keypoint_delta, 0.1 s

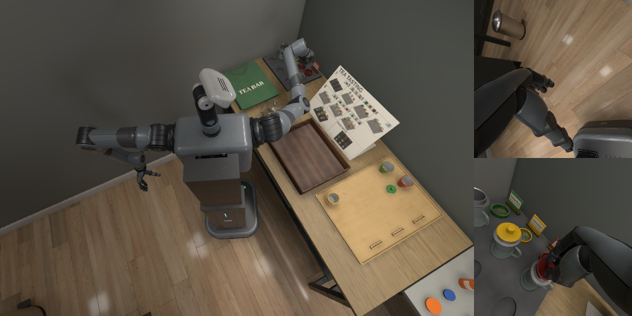R 370 1025 1104, 0 100 2, 76 -1 65, 7, tips 16 33 123, 24 58 125, 6 55 124, -14 43 56. L -593 1317 451, 51 85 -12, 78 -40 49, 96, tips 17 13 122, 29 -106 123, 6 -107 125, -18 -107 121. Base. Camera 2000, -4 91 41, 100 4 0

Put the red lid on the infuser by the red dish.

R500506500505501504495501495t502516495i499491497m500493497r500500500 L500500500 B500500500
